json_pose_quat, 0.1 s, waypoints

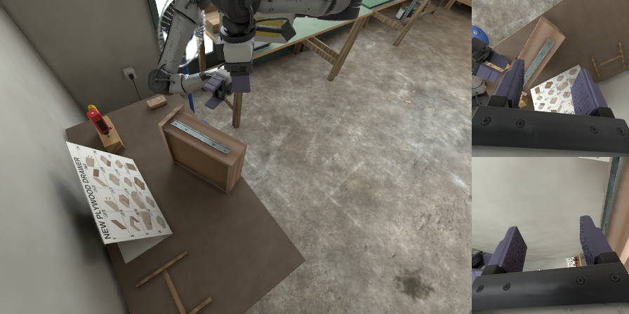R 442 -147 1164, 89 -46 0, -1 -2 -100, 70. L 579 -41 1361, 1 17 -99, 100 -5 0, 62. Base. Camera 1020 -50 1700, -53 1 -85, -6 100 5
{"right": {"position": [0.442, -0.147, 1.164], "rotation": [0.360, -0.378, 0.599, -0.608], "gripper": 0.070}, "left": {"position": [0.579, -0.041, 1.361], "rotation": [0.058, -0.721, -0.688, -0.061], "gripper": 0.062}, "base": [0.000, 0.000, 0.000]}

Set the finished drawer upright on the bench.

{"right": {"position": [0.441, -0.148, 1.145], "rotation": [0.356, -0.384, 0.597, -0.608], "gripper": 0.050}, "left": {"position": [0.579, -0.042, 1.361], "rotation": [0.058, -0.716, -0.693, -0.061]}, "base": [0.000, 0.000, 0.001]}
